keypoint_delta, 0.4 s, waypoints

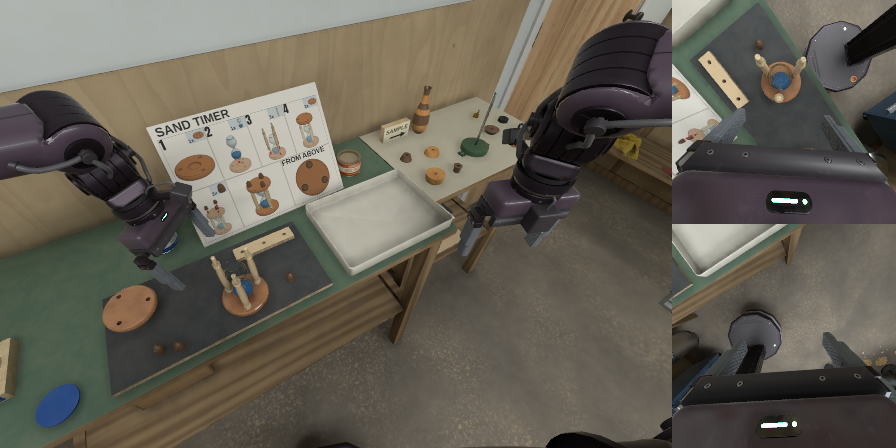R 266 401 309, 0 100 0, 99 0 15, 110. L -265 473 333, 29 96 -4, -19 2 -98, 110. Base. Camera 635, 0 75 66, 100 0 0

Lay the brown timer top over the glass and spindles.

R500500500500500500500500500 L376556463434504503509506476 B500500500
